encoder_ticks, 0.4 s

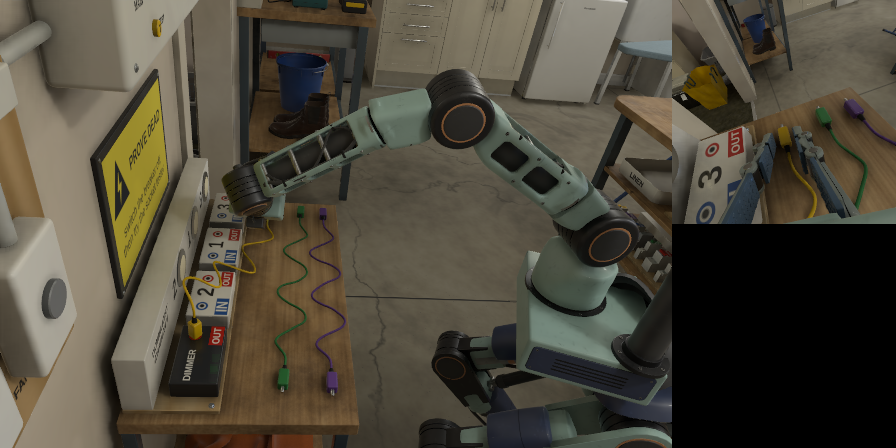R joints -23 51 -7 75 -48 70 -62, 651 -14 25, 17 -75 -64, -97 -23 2, 30. Torso joints 148. Base. Camera 299 853 645, 18 -80 -57, -95 -29 10
1789,2623,1974,2897,1496,2846,1344,30,148,0,0,2048

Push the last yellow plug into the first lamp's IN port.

1790,2627,1974,2899,1495,2838,1349,30,148,0,0,2048
